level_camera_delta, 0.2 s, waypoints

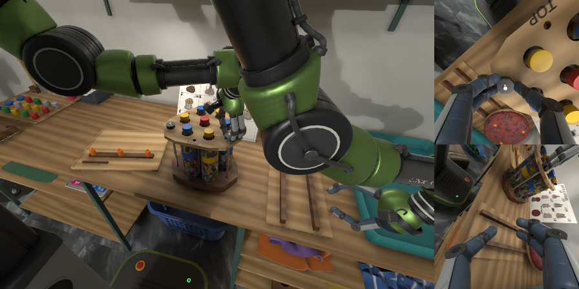R 302 426 290, -62 54 58, -3 -75 66, 32, tips 0 -25 145, 12 24 147, -12 24 147. L 38 366 487, 0 100 0, -52 0 86, 22, tips 0 20 146, 12 -19 147, -12 -21 147. Base. Camera 604, 0 64 77, 100 0 0

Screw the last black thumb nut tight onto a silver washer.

R500500500500500500499t500500500i500500500m500500500 L500500500500500500482t500478489i500517493m500518493 B500500500
